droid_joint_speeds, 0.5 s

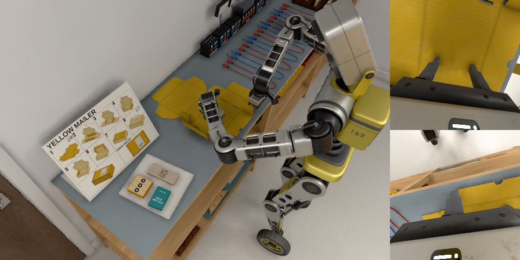R joints 89 22 -110 113 81 -71 97, 338 -41 48, 0 1 -100, 8 100 1, 0. L joints 67 31 -83 80 85 -70 131, 489 93 17, -2 -29 -96, -100 8 0, 70. Torso joints 469. Base. Camera 70 925 1184, 32 -50 -80, -85 -53 0

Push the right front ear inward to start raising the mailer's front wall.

[0.06, 0.01, 0.08, -0.11, 0.13, -0.06, -0.15, 1.00, 0.00, 0.00, 0.00, 0.00, 0.00, 0.00, 0.00, 0.36, 0.000, 0.000, 0.000, 0.000]
